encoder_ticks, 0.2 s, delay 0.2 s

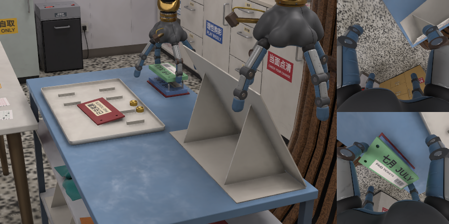R joints 97 56 -133 111 38 -71 133, 390 -396 69, 0 -2 -100, -11 -99 2, 164, tips 0 -94 179, 116 0 177, 0 89 179, -115 0 177. L joints -30 51 83 102 -52 -103 26, 612 451 299, 0 0 -100, 0 -100 0, 195, tips 0 110 179, 110 0 179, 0 -110 179, -110 0 179. Torso joints 666. Base. Camera 1330 1234 689, -46 -80 -38, -87 50 1
3157,2681,532,3312,2485,1235,3567,164,0,-94,179,116,0,177,0,89,179,-115,0,177,1702,2626,2990,3207,1456,877,2339,195,0,110,179,110,0,179,0,-110,179,-110,0,179,666,0,0,2048

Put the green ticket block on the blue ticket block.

3157,2671,526,3296,2472,1242,3569,149,0,-70,180,115,0,177,0,55,178,-115,0,176,1701,2626,2990,3207,1456,877,2340,195,0,110,179,110,0,179,0,-110,179,-110,0,179,666,0,0,2048
